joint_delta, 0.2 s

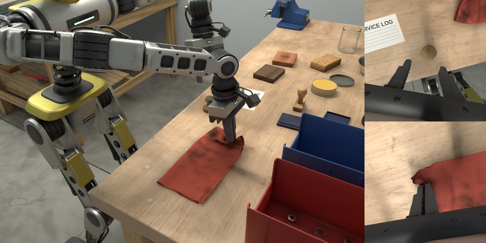R joints 95 -6 -115 47 -75 69 52, 576 28 33, 16 2 -99, -2 -100 -2, 3. L joints 105 59 -105 123 -93 69 -140, 417 183 101, 25 -18 -95, -43 -90 6, 55. Torso joints 412. Camera 850 -600 569, -46 67 -58, 84 55 -3

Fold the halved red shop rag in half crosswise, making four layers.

R537624521629527448488502 L499500499500499499500500
